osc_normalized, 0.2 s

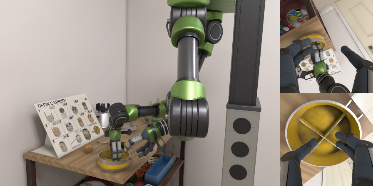R 425 127 865, 0 0 -100, -70 72 0, 40, tips 0 -29 146, 12 28 146, -12 28 147. L 281 222 951, 69 5 -72, 35 85 40, 66, tips 0 42 146, 12 -41 147, -12 -40 147. Base. Camera -119 1088 1342, 39 -91 -15, -92 -40 2

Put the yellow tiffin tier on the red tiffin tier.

[0.002, -0.002, -0.075, 0.000, 0.000, 0.000, 0.37, 0.000, 0.000, 0.000, 0.000, 0.000, 0.000, 0.000, 0.000, 0.000, 0.000, 0.000, 0.000, 0.000, 0.000, 0.000, -0.05, 0.000, 0.000, 0.000, 0.000, 0.000, 0.000, 0.000, 0.000, 0.000, 0.000, 0.000, 0.000]
